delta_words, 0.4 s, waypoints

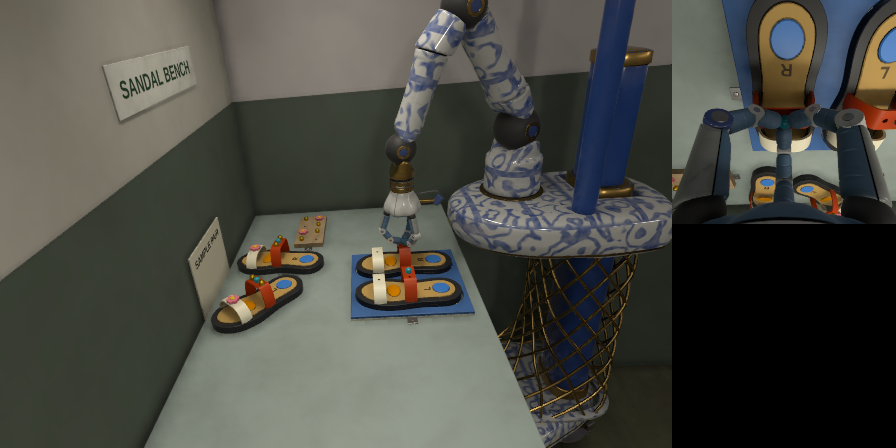R 124 560 993, 0 100 -3, -52 -2 -85, 8, tips 0 -12 132, 11 7 132, -10 6 132. Base. Camera 638, -4 44 90, 100 9 0

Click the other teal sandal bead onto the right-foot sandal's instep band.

R down 2 tipaway 0 open 13t500492500i506504500m493505500 B500500500
